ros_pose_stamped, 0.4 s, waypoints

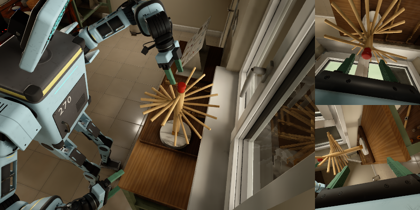R 404 -249 958, 42 83 -37, -17 -33 -93, 110. L 554 119 1278, 39 -9 -92, 17 98 -2, 70. Base. Camera 641 -460 1815, -17 60 -78, 96 27 -1
right_pose: {position: {x: 0.4042, y: -0.2490, z: 0.9584}, orientation: {x: -0.805, y: 0.193, z: -0.133, w: 0.545}}
right_gripper: {position: 0.1100}
left_pose: {position: {x: 0.5540, y: 0.1187, z: 1.2782}, orientation: {x: 0.083, y: 0.975, z: -0.029, w: 0.202}}
left_gripper: {position: 0.0702}
base: {forward: 0.0000, left: 0.0000, turn_left: 0.000}

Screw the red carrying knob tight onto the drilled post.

right_pose: {position: {x: 0.4042, y: -0.2489, z: 0.9581}, orientation: {x: -0.805, y: 0.193, z: -0.133, w: 0.544}}
left_pose: {position: {x: 0.5045, y: 0.1306, z: 1.2835}, orientation: {x: 0.081, y: 0.932, z: -0.055, w: 0.349}}
base: {forward: 0.0000, left: 0.0001, turn_left: 0.000}
